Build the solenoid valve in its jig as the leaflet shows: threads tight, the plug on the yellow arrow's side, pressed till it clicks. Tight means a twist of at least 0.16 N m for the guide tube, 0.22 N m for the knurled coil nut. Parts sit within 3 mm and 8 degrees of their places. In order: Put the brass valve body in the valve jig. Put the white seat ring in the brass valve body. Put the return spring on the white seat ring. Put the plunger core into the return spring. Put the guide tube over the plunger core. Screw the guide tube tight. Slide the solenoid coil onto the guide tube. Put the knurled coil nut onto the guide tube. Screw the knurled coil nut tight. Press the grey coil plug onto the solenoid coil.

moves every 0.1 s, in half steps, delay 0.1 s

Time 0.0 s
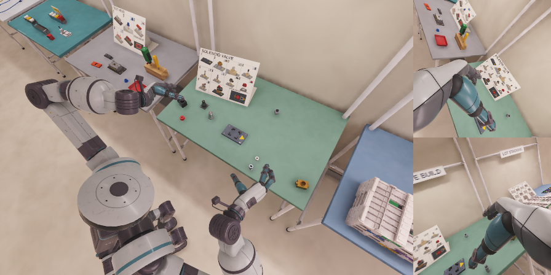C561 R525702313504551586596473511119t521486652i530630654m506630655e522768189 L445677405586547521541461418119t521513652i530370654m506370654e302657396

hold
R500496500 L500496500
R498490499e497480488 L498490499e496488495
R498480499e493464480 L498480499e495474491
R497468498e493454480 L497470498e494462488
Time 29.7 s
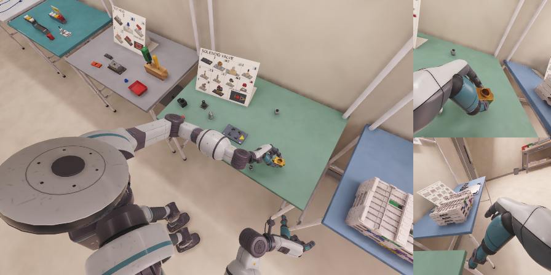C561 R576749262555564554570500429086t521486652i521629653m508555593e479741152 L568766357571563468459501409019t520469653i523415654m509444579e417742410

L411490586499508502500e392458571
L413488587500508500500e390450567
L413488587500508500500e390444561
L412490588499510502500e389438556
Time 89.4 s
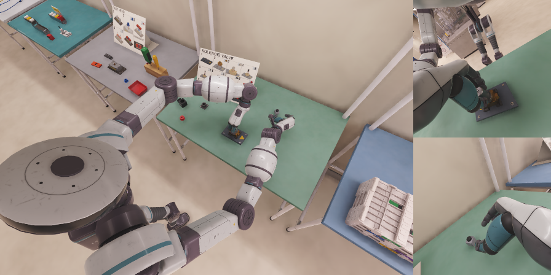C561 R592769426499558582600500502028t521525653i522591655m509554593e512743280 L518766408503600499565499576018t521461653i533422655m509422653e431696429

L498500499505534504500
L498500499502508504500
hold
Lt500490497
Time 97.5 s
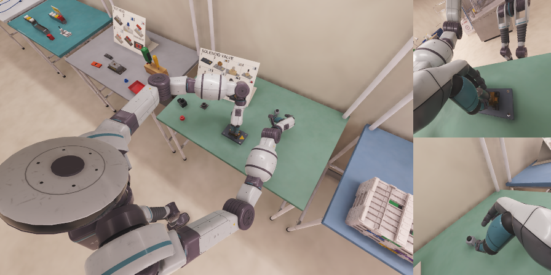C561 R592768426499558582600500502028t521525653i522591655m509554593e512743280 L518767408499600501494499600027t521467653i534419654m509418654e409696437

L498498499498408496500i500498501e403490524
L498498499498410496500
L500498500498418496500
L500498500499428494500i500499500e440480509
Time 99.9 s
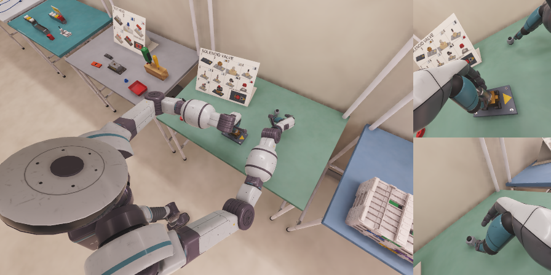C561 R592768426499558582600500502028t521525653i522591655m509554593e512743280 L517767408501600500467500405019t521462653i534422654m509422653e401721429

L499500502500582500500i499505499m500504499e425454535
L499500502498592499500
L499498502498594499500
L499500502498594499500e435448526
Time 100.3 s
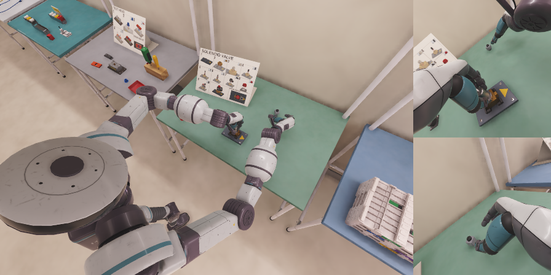C561 R592768426499558582600499502028t521525653i522591655m509554593e512743280 L517767408499600501421500438018t522461653i534422654m509423653e387712435

L500500503497588498500
L500498503496580499500
L500498503496574499500e489456514
L502500501497570498500
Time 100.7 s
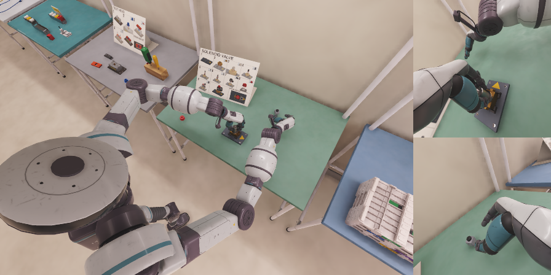C561 R592768426499558582600500502028t521525653i522591655m509554593e512743280 L517767408499600501400499497018t523461653i534422654m509423654e381703439

L502500501497566498500
L500498500497566500500t498488497
L502498501497568500500
L502500501497570500500
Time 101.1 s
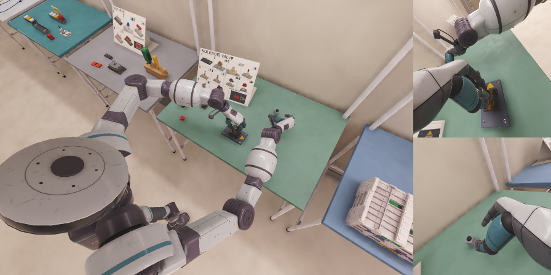C561 R592768426499558582600500502028t521525653i522591655m509554593e512743280 L517767408501600501411500545018t522461653i534422654m509422654e385701439

L503500500499576502500
L503500500499584502500e573512488
L501500498499590502500
L501500498500592503500
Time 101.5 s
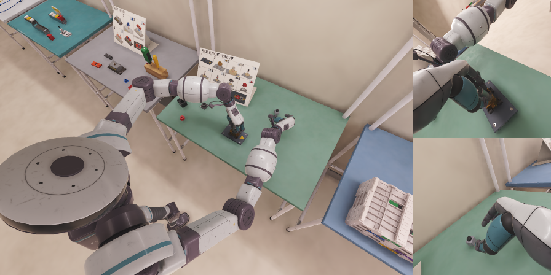C561 R592768426499558582600499501028t521525653i522591655m509554593e512743280 L517767408502600500450501586018t522461653i534422654m509422654e398703437

L501500498500594503500e601500477
L501500498500594503500
L501500498502594504500e601478474
L500500497502592504500
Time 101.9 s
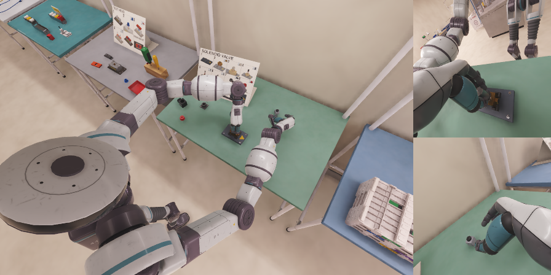C561 R592769426499558582600500501028t521525653i522591655m509554593e512743280 L518767408503600499516500599018t521461653i534422654m509422654e418702432

L500500497503592502500e585478472
L500500497503594502500e578460477
L500500497503576502500e562446485
L498500499502540504500
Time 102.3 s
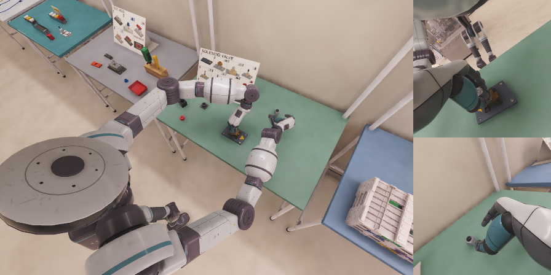C561 R592769426499558582600500502028t521525653i522591655m509554593e512743280 L518767408502600499574499567018t521461653i534422654m509422654e433695428

hold
L497500500
hold
Lt500494498i499503499m500503499
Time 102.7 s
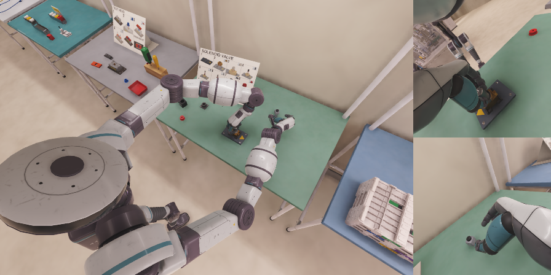C561 R592769426499558582600500502028t521525653i522591655m509554593e512743280 L518767408501600499580500560018t521461653i534422654m509422654e434693427

Lt500499500i500501500m500501500
Lt500501500i500499500m500499500
hold
Li500498500m500498500
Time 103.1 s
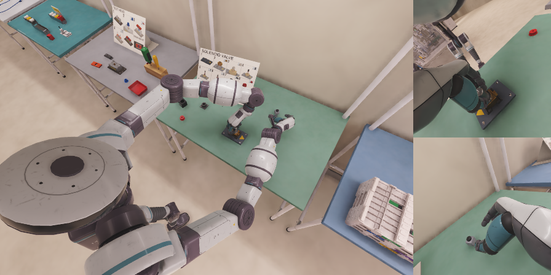C561 R592768426499558582600500502028t521525653i522591655m509554593e512743280 L518767408501600500580500560021t521463653i534422654m509421654e434693427

Lt500500499
L500500500500484500500t500501500i500497500m500497500
L500500500500448500500t500503500m500497500e468506516
L499500502500420500500i500498500m500498500
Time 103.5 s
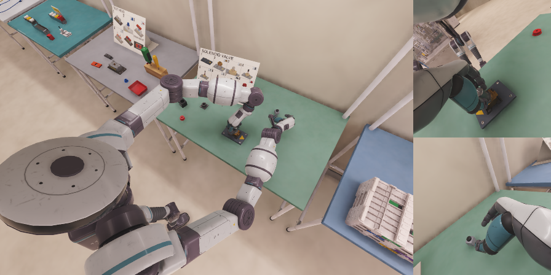C561 R592769426499558582600500502028t521525653i522591655m509554593e512743280 L518767408500600500569500572026t520465653i533419654m509418654e432694429

L499500502498408499500
L499500502498406496500t501502500i500499500m500499500e414508532
L499498502498406496500i500499500
L500496500498408496500i500498500
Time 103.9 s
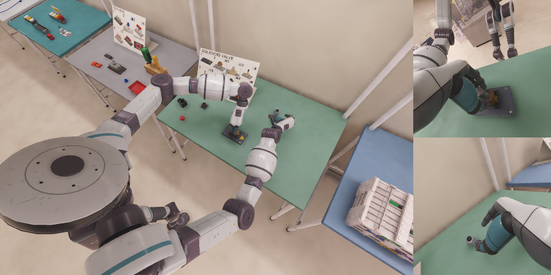C561 R592768427499558582600499502028t521525653i522591655m509554593e512743280 L518767408500600501508499600030t521467653i534418654m509417654e416696435

L498500499497408498500e402498528
L499500502497408498500
L499498502498408496500
L498498499499414494500e417480517
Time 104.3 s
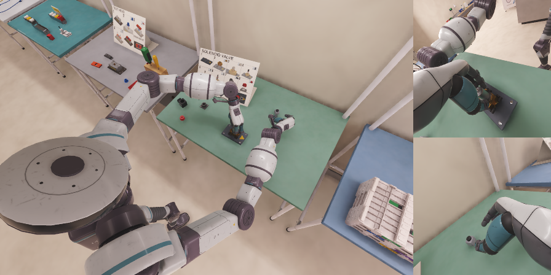C561 R592769426499558582600500502028t521525653i522591655m509554593e512743280 L517767408499600501444499583031t521468653i534416654m509417654e397695440

L498496499499424494500
L500498497498432496500m500499500
L500502497500434497500
L501500498500436497500e466506502
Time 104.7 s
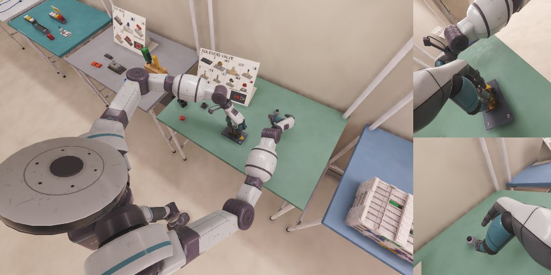C561 R592769426499558582600500502028t521525653i522591655m509554593e512743280 L517767408499600500410499543031t521468653i534416654m509416654e386691442

L501498498500436497500e468532496
L500502497500434497500e474558488
L501500498502430497500e483574479
L501498498501426498500e497572478
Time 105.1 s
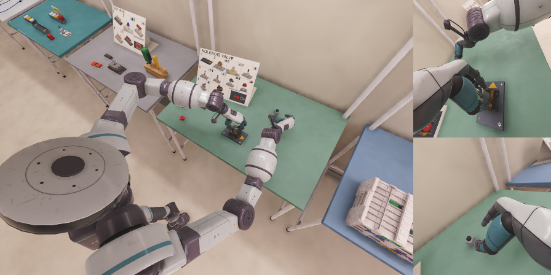C561 R592768426499558582600500502028t521525653i522591655m509554593e512743280 L517767408500600499400500496031t521468653i534416654m509416654e381701439

L501498498501420498500
L503500500503414500500t500499500m500501500
L504500498503410500500i500499500m500499500
L501500498504408501500t500496499i500501500m500501500e574548473
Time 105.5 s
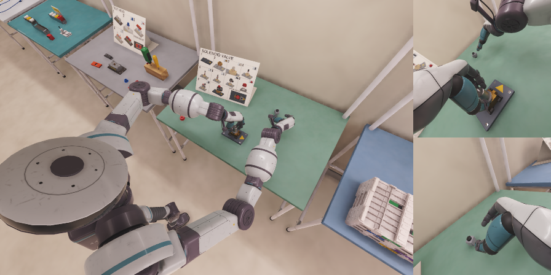C561 R592768426499558582600500502028t521525653i522591655m509554593e512743280 L517767408501600498421499438031t521467653i534416654m509416654e387713435

L501500498504406501500t500499500i500500501
L503500500504414501500t500496500i500504500m500504500
L502502497503446502500t500502500i500504500m500504500
Li500506500m500504501
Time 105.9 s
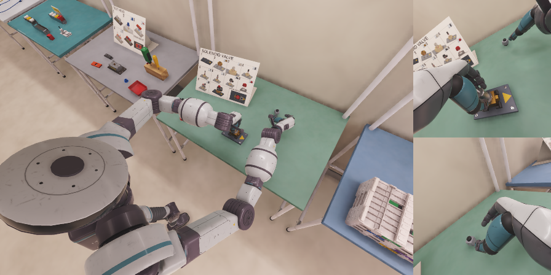C561 R592769426499558582600500502028t521525653i522591655m509554593e512743280 L517767408502600499467499406026t521465653i534418655m509419654e401722429

L500498500503496502500t500502500i500505500m500504500
Li500505500m500505500
Lt500501501i500505500m500505500
Li500501500m500505500
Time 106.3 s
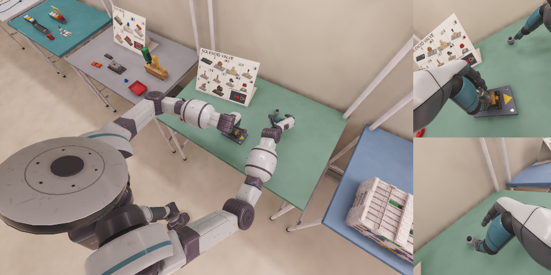C561 R592768426499558582600500502028t521525653i522591655m509554593e512743280 L517767408501600500469500405023t521468653i534423655m509424655e402722428

Lt500499500i500501500m501500500
Lt501494499i499503499m500501499
Lt501490498i499505498m500503498
Lt501486496i499508497m499506497
Lt501490498i499507498
L500500500500506500500t501489497i499507498m500506498
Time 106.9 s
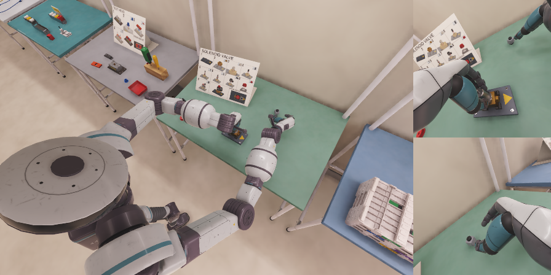C561 R592769426499558582600500502028t521525653i522591655m509554593e512743280 L517767408501600500469500405018t521464653i534425654m508425654e403722428

L500500500500538500500i499507498e466474522
L500500500500572500500
L499498502498588499500t501488497i499507498m500506498
L497498500498592499500i498508498e421448530
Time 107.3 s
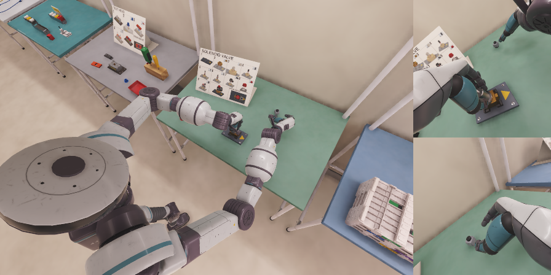C561 R592768426499558582600500502028t521525653i522591655m509554593e512743280 L518767408500600501432501427018t522464653i534425654m509426654e392715434

L498500499498594499500
L498500499496592499500
L497500500496584499500
L499500502497576498500e481454515
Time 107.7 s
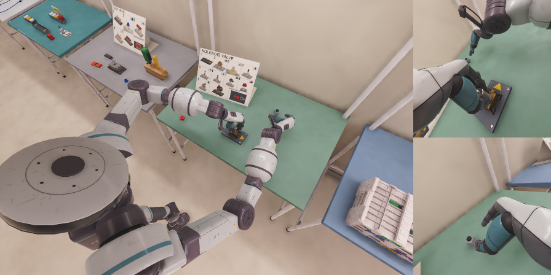C561 R592769426499558582600500502028t521525653i522591655m509554593e512743280 L517767408500600501401500484018t522464653i534425655m509425654e382706438

L499500502497572498500
L498500503497568500500
L499500502497566500500
L499500502497566500500
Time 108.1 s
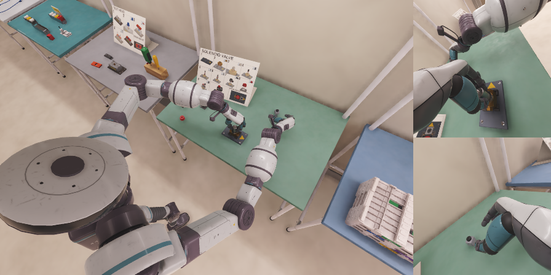C561 R592769426499558582600500501028t521525653i522591655m509554593e512743280 L518767408501600501406501535018t522464653i534425655m509425654e383700440

L499500502499568502500
L499500502499572502500
L500500503499580502500e565510492
L500500503500588503500
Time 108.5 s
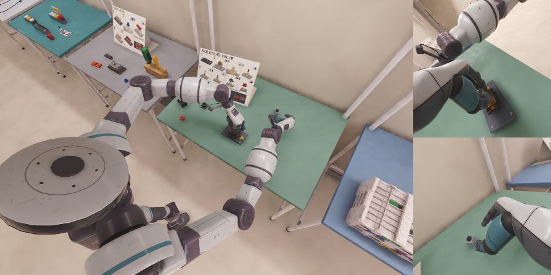C561 R592768426499558582600500501028t521525653i522591655m509554593e512743280 L518767408502600500437501578018t522464653i534425655m509425654e392702438

L500500503500592503500
L500500503500594503500t499489497e598502477
L500500503500594503500
L500500503502592504500e601482474
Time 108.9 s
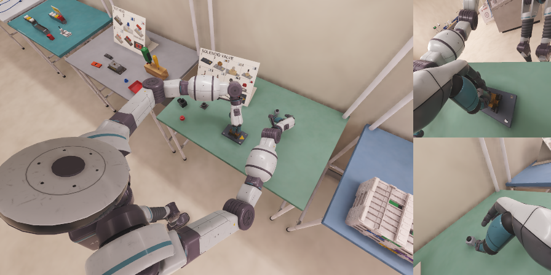C561 R592768426499558582600499501028t521525653i522591655m509554593e512743280 L518767408503600499501501600018t522464653i534425655m509425654e411703434

L499500502503592502500
L500500503503594502500e588476472
L502500501505594504500e584468474
L502500501505586504500e573446481
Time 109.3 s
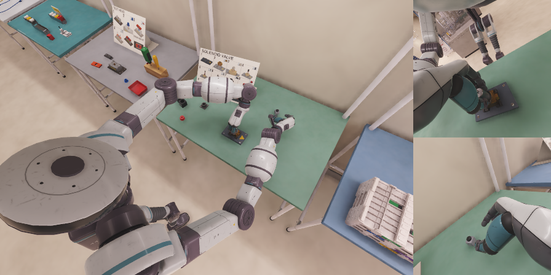C561 R592768426499558582600499502028t521525653i522591655m509554593e512743280 L518767408502600499564499577018t521464653i533425655m509425654e429699429

L500500503503554502500
hold
L500500503502504501500
hold
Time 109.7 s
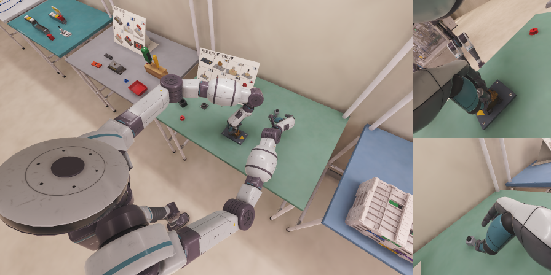C561 R592768426499558582600500502028t521525653i522591655m509554593e512743280 L518767408501600499580499560018t521464653i533425655m509426654e434694428

L500500503502500501500
L500500500500500500500
hold
hold
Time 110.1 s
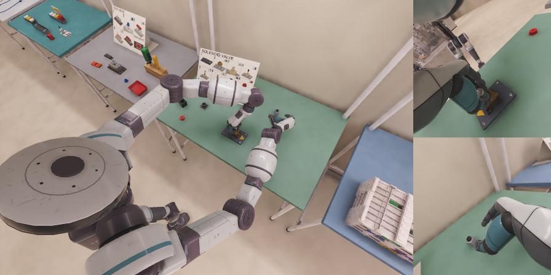C561 R592768426499558582600500502028t521525653i522591655m509554593e512743280 L518767408501600499580500559018t521464653i533425655m509426654e434694428

L502500501
L500500500
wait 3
Lt499489498
Lt499494499i500504499m500503499
Lt500500499i500499500m500499500
Lt500500499
Lt500501500m500499500
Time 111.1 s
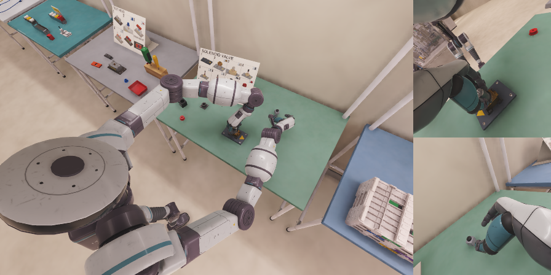C561 R592768426499558582600500502028t521525653i522591655m509554593e512743280 L517767408501600499580499559020t521466653i534424655m509425654e434694428

Li500499500m500499500
Lt500501500i500498500m500498500
Lt500505500i500494500m500494500
Li500492500m500492500
Lt500503501i500494500m500494500
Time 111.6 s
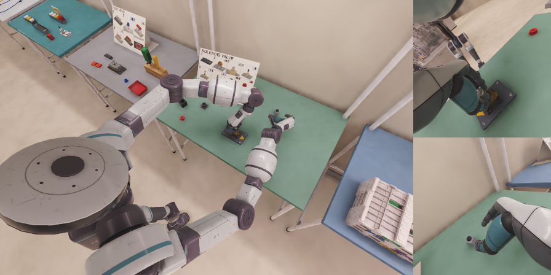C561 R592768426499558582600500502028t521525653i522591655m509554593e512743280 L518767408501600499580499559030t521470653i534418655m509419654e434694428

hold
L500500500502476501500t500498500
L500500503502438501500t500497500
L499500504500414500500e439512526
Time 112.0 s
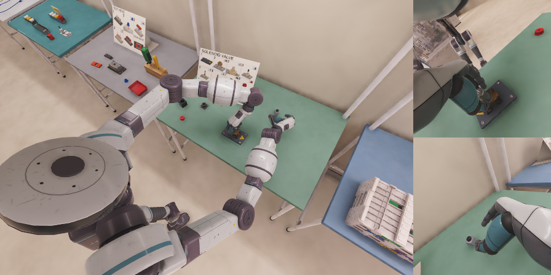C561 R592768426499558582600500502028t521525653i522591655m509554593e512743280 L518767408501600501567499575033t521469653i534416655m509416654e431695429

L499498504498406499500
L499496502497404498500i500501500e412506533
L498498499497404498500
L500498500498430496500
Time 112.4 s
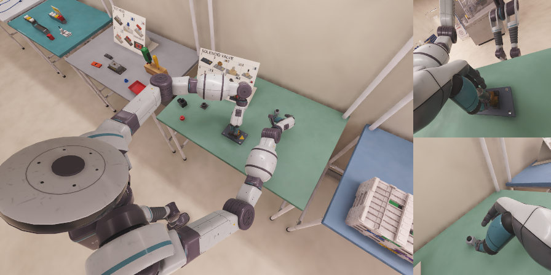C561 R592768427499558582600499502028t521525653i522591655m509554593e512743280 L518767408500600501503499600031t521468653i534416655m509416654e414696435

L500500500497468498500
L502498501497492498500
hold
hold
